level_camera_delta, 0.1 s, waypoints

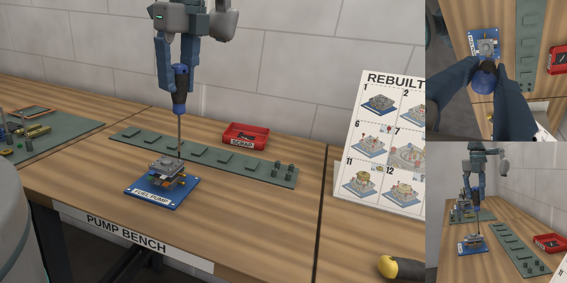R -47 146 559, -1 100 1, 71 0 71, 31. Base. Camera 372, 3 43 90, 100 -7 0

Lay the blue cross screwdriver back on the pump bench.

R477490499502461504492 B500500500
